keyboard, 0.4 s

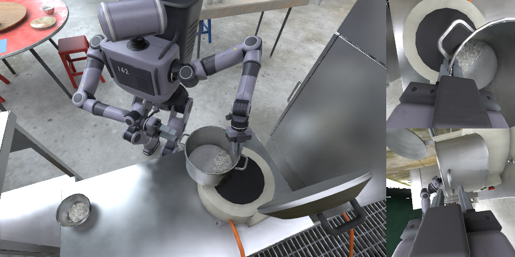R -64 726 473, 92 7 -39, -7 100 3, 36. L 218 740 402, 6 90 -43, -99 0 -14, 11. Camera 974, 3 82 58, 100 -3 0

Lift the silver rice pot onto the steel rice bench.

R> d25 f4 s13 q2 L> x11
